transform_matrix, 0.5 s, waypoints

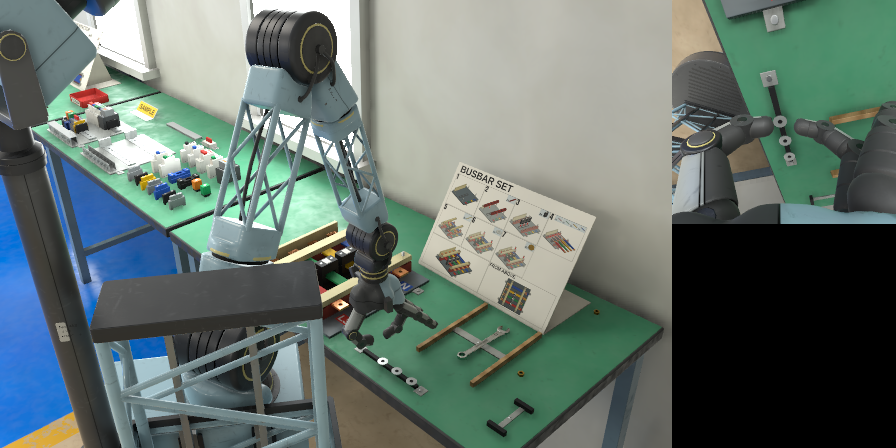R 346 -308 55, 2 -5 -100, 32 -95 5, 24, tips 0 -25 158, 30 123 159, 0 23 160, -30 125 157. Base. Camera -882 -93 1066, 86 -9 -49, -13 -99 -4
matrix: 0.948 0.317 0.022 0.346 0.318 -0.947 -0.047 -0.308 0.006 0.051 -0.999 0.055; gripper: 0.024; thumb: 0.000 -0.025 0.158; index: 0.030 0.123 0.159; middle: 0.000 0.023 0.160; ring: -0.030 0.125 0.157
base: 0.000 0.000 0.000

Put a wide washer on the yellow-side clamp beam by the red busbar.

matrix: 0.949 0.314 0.017 0.326 0.314 -0.948 -0.046 -0.307 0.002 0.049 -0.999 0.041; index: 0.030 0.125 0.157; ring: -0.030 0.125 0.156
base: 0.000 0.000 -0.001
